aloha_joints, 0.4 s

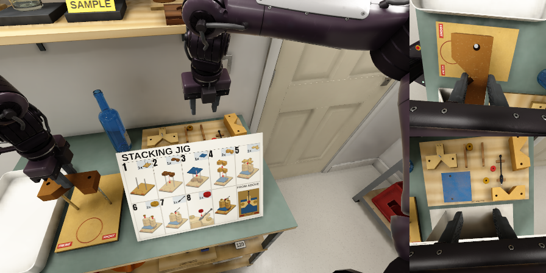R joints 119 25 -102 91 -84 13 155, 554 -97 1178, 26 0 -97, 0 -100 0, 50. L joints 125 51 -133 102 -72 18 -135, 485 306 1045, 0 1 -100, 100 -1 0, 31. Torso joints 801. Base. Head -11 46. Camera 135 -15 1512, 67 -14 -73, -20 -98 0
[2.190, 0.887, -2.324, 1.779, -1.254, 0.309, -2.355, 0.28, 2.085, 0.442, -1.782, 1.586, -1.467, 0.223, 2.701, 0.45, 0.801, 0.000, 0.000, 0.000, -0.199, 0.809]

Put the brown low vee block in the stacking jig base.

[2.171, 0.889, -2.328, 1.778, -1.236, 0.294, -2.353, 0.18, 2.084, 0.441, -1.782, 1.585, -1.467, 0.223, 2.701, 0.45, 0.801, 0.000, 0.000, 0.000, -0.199, 0.809]
